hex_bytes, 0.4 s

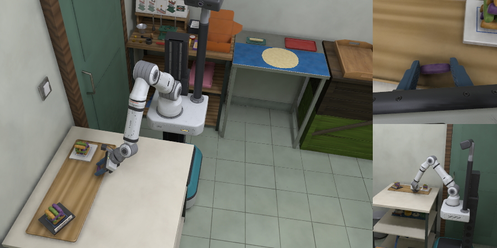R -385 1324 981, -74 68 -4, -6 -1 100, 52. Base. Camera 2180, 3 71 71, 100 -5 0

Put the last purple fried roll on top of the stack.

9C484669E97674C6C0892800800800
